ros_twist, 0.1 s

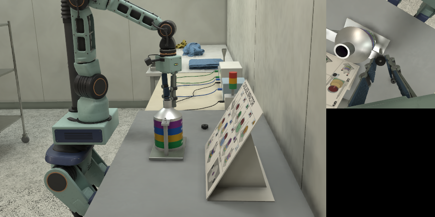R 363 -74 1028, 0 -1 -100, -66 75 -1, 29. Base. Camera 501 -1590 1442, -10 95 -28, 99 10 -4

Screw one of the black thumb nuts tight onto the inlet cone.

twist: {linear: {x: 0.000, y: 0.000, z: 0.000}, angular: {x: 0.00, y: 0.00, z: -0.06}}
gripper: {position: 0.020}
cmd_vel: {linear: {x: 0.000, y: 0.000}, angular: {z: 0.00}}
